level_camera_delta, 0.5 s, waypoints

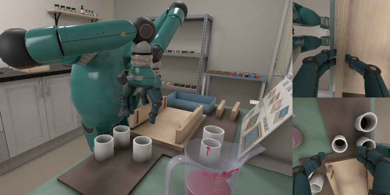R -12 204 510, -1 100 1, -78 -1 62, 71, tips 0 -45 145, 12 43 146, -12 43 146. L 31 276 811, 0 99 11, 87 6 -49, 11, tips 0 14 144, 12 -15 146, -12 -15 146. Base. Camera 1214, 1 28 96, 100 -3 0

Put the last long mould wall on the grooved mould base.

R500500501500501500501t500500500i500500500m500500500 L501503501504500497489t500470482i500525487m500525488 B500500500
